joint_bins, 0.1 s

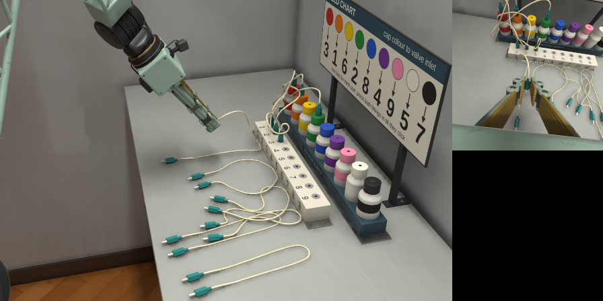R joints 29 28 118 -68 34 -61, 595 -508 974, 0 -58 -81, -100 -1 0, 14. Torso joints 37. Base. Camera -559 -277 1630, 82 -19 -54, -24 -97 -1

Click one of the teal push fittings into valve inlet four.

129 131 133 100 137 154 0 128 128 128 128
